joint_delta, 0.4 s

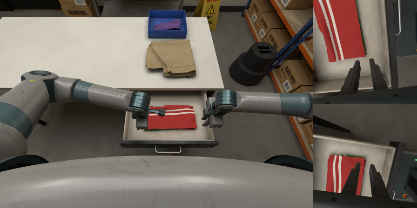R joints 50 54 -94 126 -135 75 -11, 388 -256 822, 6 0 -100, -100 0 -6, 24. L joints 55 25 -102 120 46 -85 11, 378 59 822, 5 0 -100, -100 0 -5, 24. Torso joints 854. Base. Head 0 63. Camera 118 -1 1558, 45 0 -89, 0 -100 0

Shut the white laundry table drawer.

R524514492505529496493500 L487479497515499478529493 B500500500
